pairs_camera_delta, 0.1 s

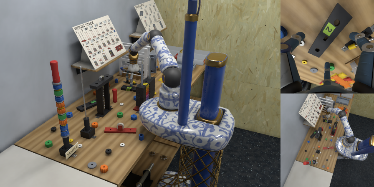R -51 -95 2084, 0 88 47, 23 -46 86, 120, tips 0 -68 147, 59 34 147, -59 34 147. Base. Camera 955, 0 -89 -46

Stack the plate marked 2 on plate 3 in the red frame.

position x=+0 y=+7 z=+6 rotation rx=+0.0 ry=+2.2 rz=+1.2 grip=+1 thumb thumb_x=+0 thumb_y=+0 thumb_z=+0 index index_x=+0 index_y=+0 index_z=+0 middle middle_x=+0 middle_y=+0 middle_z=+0 | base forward=+0 left=+0 turn_left=+0.0
